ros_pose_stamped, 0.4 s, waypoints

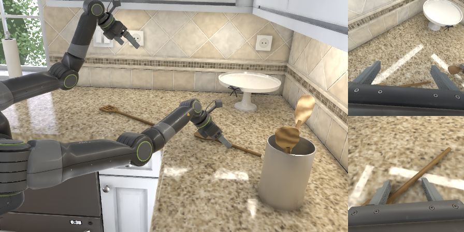R 856 -223 17, 63 -32 -70, -45 -89 0, 68. L 727 239 339, 71 -3 -70, -1 -100 3, 110. Camera 7 -846 564, 62 67 -40, 74 -67 3
right_pose: {position: {x: 0.8564, y: -0.2230, z: 0.0170}, orientation: {x: 0.897, y: -0.215, z: 0.375, w: 0.090}}
right_gripper: {position: 0.0679}
left_pose: {position: {x: 0.7274, y: 0.2390, z: 0.3393}, orientation: {x: 0.923, y: 0.000, z: 0.385, w: 0.014}}
left_gripper: {position: 0.1100}

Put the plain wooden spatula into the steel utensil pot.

right_pose: {position: {x: 0.7850, y: -0.2379, z: 0.0162}, orientation: {x: 0.911, y: -0.352, z: 0.199, w: 0.079}}
left_pose: {position: {x: 0.7276, y: 0.2394, z: 0.3390}, orientation: {x: 0.923, y: 0.000, z: 0.385, w: 0.014}}
